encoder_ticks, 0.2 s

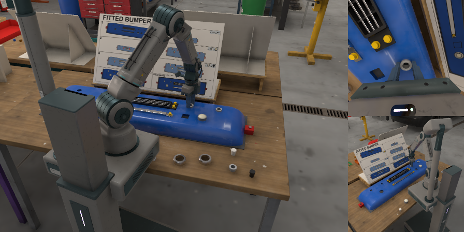R joints 25 40 14 107 -16 35 -81, 537 -123 80, -1 0 -100, 98 -18 -1, 31. Torso joints 578. Base. Camera -656 -560 890, 75 33 -57, 41 -91 0
2333,2504,2204,3268,1871,2446,1128,31,578,0,0,2048

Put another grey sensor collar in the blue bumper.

2333,2504,2204,3268,1871,2446,1127,46,578,0,0,2048
